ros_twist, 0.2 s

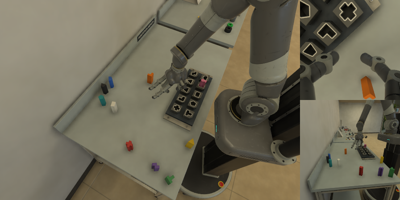R 364 -172 142, -1 0 -100, 89 45 -1, 40, tips 0 -33 176, 30 123 159, 0 31 178, -30 125 157. Base. Camera 417 410 927, 7 -52 -85, -98 -19 3

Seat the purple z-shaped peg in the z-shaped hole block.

twist: {linear: {x: 0.145, y: 0.233, z: 0.004}, angular: {x: -0.03, y: -0.01, z: 0.66}}
gripper: {position: 0.040}
thumb: {thumb_x: 0.000, thumb_y: 0.000, thumb_z: 0.000}
index: {index_x: 0.000, index_y: 0.000, index_z: 0.000}
middle: {middle_x: 0.000, middle_y: 0.000, middle_z: 0.000}
ring: {ring_x: 0.000, ring_y: 0.000, ring_z: 0.000}
cmd_vel: {linear: {x: 0.000, y: 0.000}, angular: {z: 0.00}}
